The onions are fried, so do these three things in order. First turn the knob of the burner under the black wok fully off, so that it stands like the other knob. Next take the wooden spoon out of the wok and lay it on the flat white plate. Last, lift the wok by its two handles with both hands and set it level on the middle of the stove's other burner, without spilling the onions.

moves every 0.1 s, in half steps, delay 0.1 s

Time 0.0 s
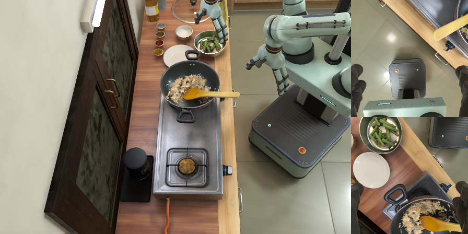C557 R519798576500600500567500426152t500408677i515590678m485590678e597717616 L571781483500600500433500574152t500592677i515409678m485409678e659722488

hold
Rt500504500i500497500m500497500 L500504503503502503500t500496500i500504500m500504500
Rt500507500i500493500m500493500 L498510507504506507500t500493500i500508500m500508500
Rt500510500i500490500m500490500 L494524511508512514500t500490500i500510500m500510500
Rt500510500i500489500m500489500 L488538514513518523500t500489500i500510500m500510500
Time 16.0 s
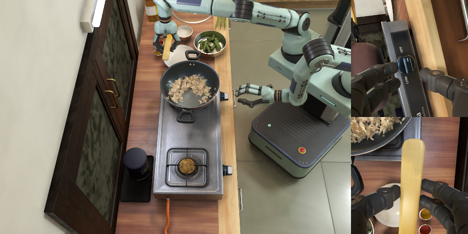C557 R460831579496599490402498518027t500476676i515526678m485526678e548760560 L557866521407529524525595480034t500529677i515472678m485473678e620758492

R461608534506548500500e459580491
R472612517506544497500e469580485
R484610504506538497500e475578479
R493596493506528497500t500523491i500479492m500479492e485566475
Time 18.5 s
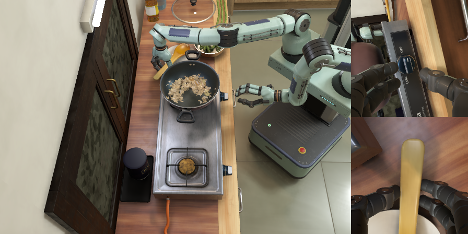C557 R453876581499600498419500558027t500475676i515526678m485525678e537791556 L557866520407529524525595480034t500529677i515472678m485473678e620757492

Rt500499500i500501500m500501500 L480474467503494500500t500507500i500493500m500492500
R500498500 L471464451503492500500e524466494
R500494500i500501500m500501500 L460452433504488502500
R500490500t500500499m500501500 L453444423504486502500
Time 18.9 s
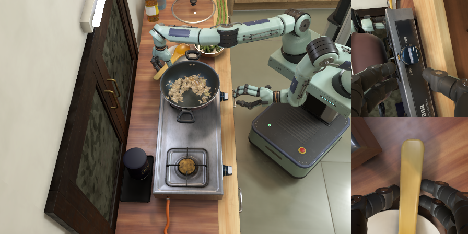C557 R453876581499600499419500558032t500473676i515527678m485527678e537790556 L551860512406529519526595484047t500535677i515466678m485466678e625751490

R500480500t500498500i500503500m500503500 L447440413506486503500
R501468501t500492500i500507500m500507500e501486501 L445438412510486505500
R507456507494506500500t500490500i500508500m500507500e503476506 L441442410511488509500e527484470
R514448515486512499500t500492500i500505500e504464516 L437446411510492510500e517496468
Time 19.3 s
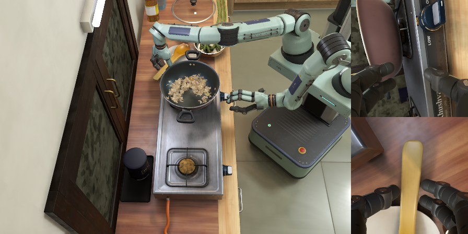C557 R453871582499600498419500559040t500469676i515532678m485531678e538787556 L540847494404525511524597492048t500536677i515465678m485465678e632745484

R522442526476520498500t500497500 L431450414508494514500e506510462
R530440532469526496500 L425454417508496517500e496524460
R538442538461534493500 L422462425506500519500e486536461
R547446541452540490500 L420466432504502519500
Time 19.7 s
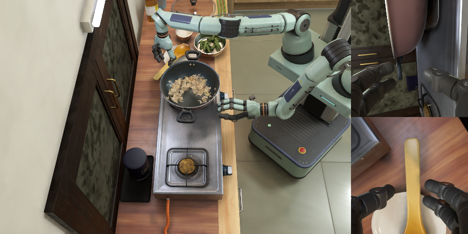C557 R459858586498598480430513570049t500464676i515535678m485535678e539775564 L524837476401514509514599499048t500536677i515465678m485465678e632749476

R555448542448542488500 L430474445501502516500
R561452539448542488500 L445480458501502513500
R564456533448542485500 L461488473501502510500
R568460529450542484500e513454564 L477494484
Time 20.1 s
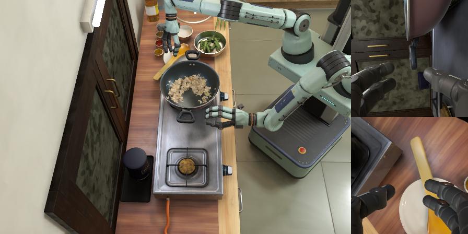C557 R470847594493585447455544577049t500464676i515535678m485535678e541762578 L510831465401504511504600500049t500536677i515465678m485465678e629757470

R571462521448540483500e516458559 L487496495500500503500
R576462514450540481500
R577464510450538481500
R581464504450538481500
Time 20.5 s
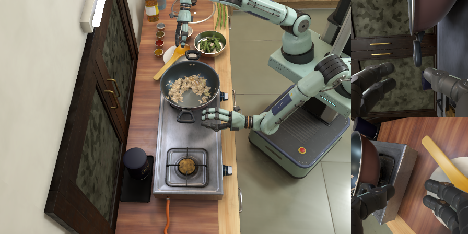C557 R485839597481562424484575565049t500464676i515535678m485535678e546752589 L508830464401502512502600500049t500536677i515465678m485465678e628758470

R581462499451536483500
R577460494454532486500
R563462491459526489500 L501500499
R548470490468520492500
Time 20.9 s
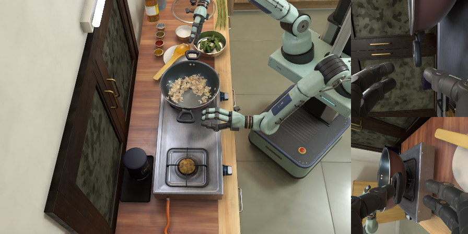C557 R501830596465536414505593537049t500464676i515535678m485535678e554743599 L508831464401502512502600500049t500536677i515465678m485465678e628758470

R533480494479514495500e515486519
R520486495487508498500
R510492496493502498500
hold
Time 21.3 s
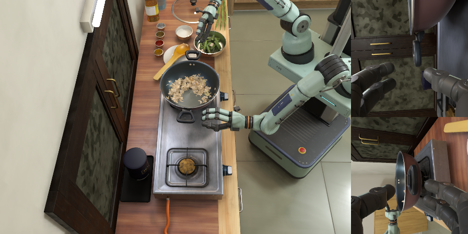C557 R507825595457525413511597522049t500464676i515535678m485535678e557740602 L508831464401502512502600500049t500536677i515465678m485465678e628758470

hold
hold
R497508491t500503500i500497500m500497500 L490506501t500496500i500504500m500504500
R492516483t500504500i500495500m500495500 L479512503t500494500i500505500m500505500
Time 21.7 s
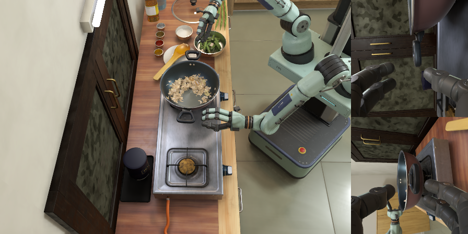C557 R507825595457524413511597522049t500464676i515535678m485535678e556740602 L508831464401502512502600500048t500536677i515465678m485465678e628759470

R486526467t500504500 L462520506i500505500m500505500
R482532457t500504500i500496500m500495500 L450522505t500494500i500505500m500505500
R478532450t500504500i500496500m500495500 L443520506499500501500t500494500i500505500m500505500e467542523
R475526447t500504500i500496500m500495500 L440512506t500494500i500505500m500505500
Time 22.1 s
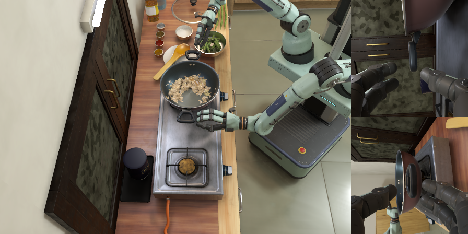C557 R504831587458524413511597522038t500469676i515530678m485530678e552745595 L499835465401502512502600500036t500529677i515471678m485471678e622766473

R476518451t500504500i500496500m500495500 L447504508t500494500i500505500m500505500
R482512460500502503500t500504500i500496500m500495500 L459500503t500494500i500505500m500505500
R487506471t500504500i500496500m500495500e493512469 L473500503t500494500i500505500m500505500
R492504483t500504500i500496500m500495500 L481500504t500494500i500505500m500505500
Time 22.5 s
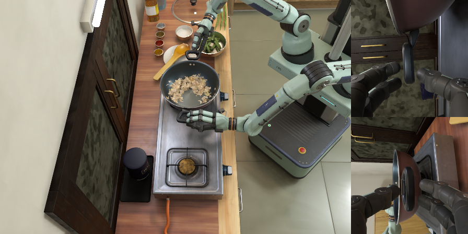C557 R499835578457524413510597522028t500473676i515525678m485524678e549748587 L489836466401501512501600500022t500522677i515477678m485477678e618772476

R496502490t500504500i500496500m500495500 Lt500494500i500505500m500505500
Rt500504500i500496500m500495500 Lt500494500i500505500m500505500
Rt500504500i500496500m500495500 Lt500500499i500505500m500505500
Rt500504500i500496500m500495500 Lt500501499i500505500m500505500
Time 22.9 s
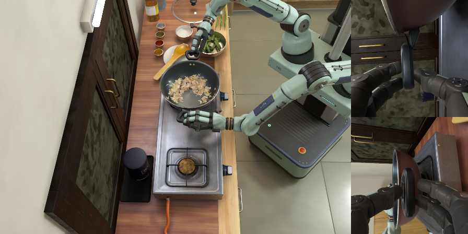C557 R498835576457524413510597522019t500478676i515521678m485518678e549749586 L487836467401501512501600500011t500516677i515482678m485482678e617773476

Rt500504500i500496500m500495500 Li500505500m500505500
Rt500504501i500496501m500500499 Li500505500m500505500
Rt500504500i500496500m500500499 Li500505500m500506500
R500498500t500499500i500495500 L500500500i500505500m500501500
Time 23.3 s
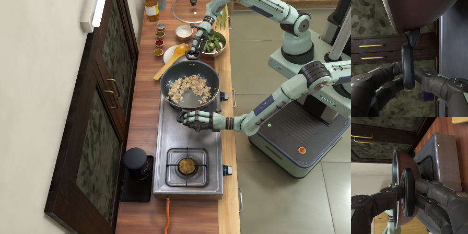C557 R498835576457524413510597522012t500482677i515517678m485517678e549749586 L487836467401501512501600500008t500518677i515488678m485487679e617773476

Rt500508496i500493497m500491497 Li500501500m500502499
Rt500517492i500486494m500483494 Lt500490496i500506497m500508496
Rt500525488i500481491m500478491 Lt500481492i500512494m500516493
Li500512494m500515494
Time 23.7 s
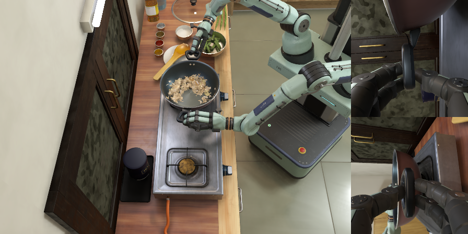C557 R498835576457524413510597522008t500484676i515515678m485515678e549749586 L487836467401501512501600500004t500517676i515492677m485488678e617773476

hold
Ri500481492 Li500507497m500515494
hold
L503496500i500505498
Li500507497
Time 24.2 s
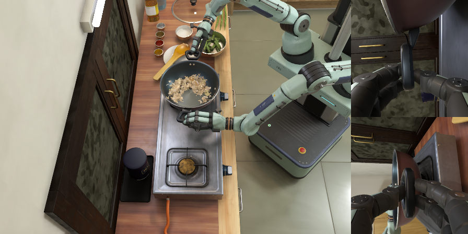C557 R498835576457524413510597522008t500485676i515515678m485515677e549749586 L487836467401501512501600500000t500515676i515496676m485489678e617773476

L501496499
hold
Lt500483492i500508496
Lt500480490i500510495m500517492
R501496501 L501494499t500477489i500513494m500520491
R501492501 L501490499t500477488i500511494
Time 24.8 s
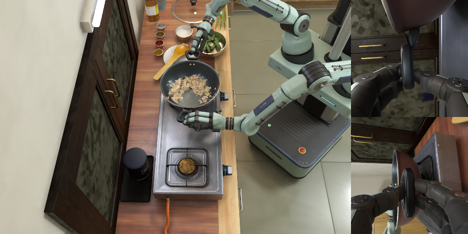C557 R498835576457524413510597522008t500485676i515515678m485515677e549749586 L487836467401501512501600500000t500515676i515502672m485490678e617773476

R501482501 L501482499t500477488i500506497
R501472501500500500500 L501472501m500519491
R501466501 L501466501
R501464501 L501464499
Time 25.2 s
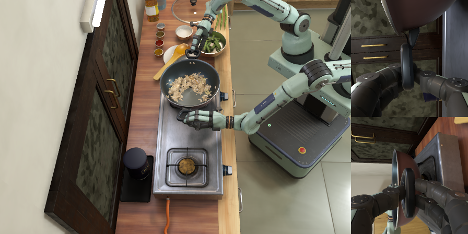C557 R498831576457525413511597522007t500485676i515515678m485515677e552745585 L487831467401501511501600500000t500515675i515503672m485491678e619770477

R501470501 L501470499
R501478501 L501476499
R501486501 L501486499
hold
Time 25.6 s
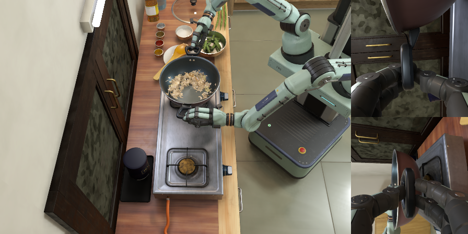C557 R498827576457525413511597522008t500485676i515515678m485515677e554742585 L487827467401501511501600500000t500515675i515503672m485491678e620767477

hold
Rt500522489i500480491m500480492
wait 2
R500496494 L503496492500498500500
R496496487500498500500 L505496485
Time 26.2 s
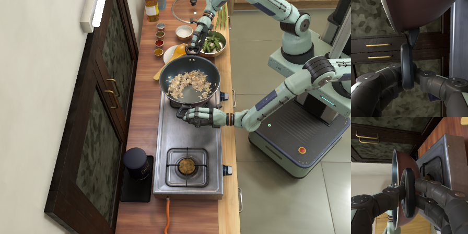C557 R498827576457524413511597522008t500485676i515515678m485515678e555742584 L487827466401501511501600500000t500515676i515503672m485491678e620767477

R491496473500496500500 L507496469500496500500
R487496460499494501500 L510498455500494500500
R484498441499492501500e496514455 L514498438500492500500
R480498429500490500500 L518496426499492501500
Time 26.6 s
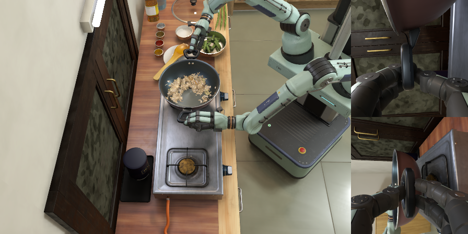C557 R495827567461524411509597522008t500485676i515515678m485515678e554744578 L489827457400502506502600500000t500515676i515503672m485491678e621767474

R473498416500490500500 L519496414499490501500e509504478
R471498410500488500500 L520498407500488500500
R471498407499488501500 L520496407500488500500
R471496404499488501500 L522498406500488500500
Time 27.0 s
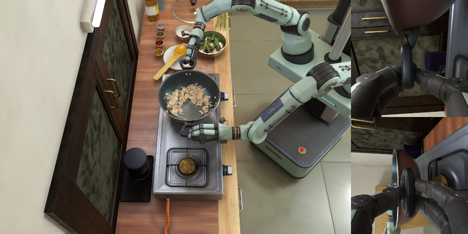C557 R488827548470524408508597523008t500485676i515515678m485515678e554749565 L492827438400502498502600500000t500515676i515503672m485491678e623768468

R471496404500488500500e504532434 L520496407499488501500
R470496405500488500500e504538434 L520498407500488500500
R468498404499490501500 L519498409500488500500
R470498403499490501500 L520498410500486500500
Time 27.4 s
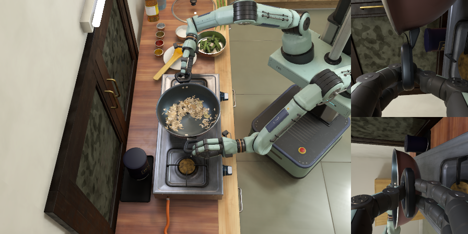C557 R482827527478525406505597524008t500485676i515515678m485515678e555757551 L496827418401502489502600500000t500515676i515503672m485491678e625771461

R472496403499488501500 L520496410499486501500
R471496404499488501500e502546452 L522496412499488501500e505520479
R470496403499490501500 L522498412500488500500
R470496400500490500500 L519498412499488499500
